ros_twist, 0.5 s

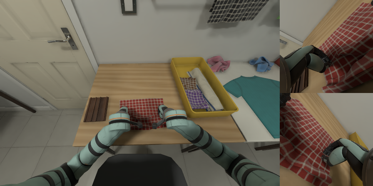R 381 -117 10, 0 0 -100, 100 7 0, 2, tips 14 36 101, 17 49 103, 4 53 103. L 372 77 10, 1 1 -100, -99 -14 -1, 0, tips 14 -39 100, 17 -49 103, 3 -52 103. Base. Head 0 46. Camera 140 0 552, 59 0 -80, 0 -100 0

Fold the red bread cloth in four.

right_twist: {linear: {x: 0.000, y: 0.000, z: 0.003}, angular: {x: 0.00, y: 0.00, z: 0.00}}
right_gripper: {position: 0.028}
right_thumb: {thumb_x: -0.001, thumb_y: -0.025, thumb_z: 0.005}
right_index: {index_x: 0.002, index_y: 0.024, index_z: 0.004}
right_middle: {middle_x: 0.000, middle_y: 0.014, middle_z: 0.003}
left_twist: {linear: {x: 0.002, y: 0.000, z: 0.003}, angular: {x: 0.00, y: -0.01, z: 0.00}}
left_gripper: {position: 0.010}
left_thumb: {thumb_x: -0.002, thumb_y: 0.012, thumb_z: 0.005}
left_index: {index_x: 0.000, index_y: -0.005, index_z: 0.003}
left_middle: {middle_x: 0.000, middle_y: 0.000, middle_z: 0.003}
cmd_vel: {linear: {x: 0.000, y: 0.000}, angular: {z: 0.000}}
head: {pan: 0.00, tilt: 0.00}
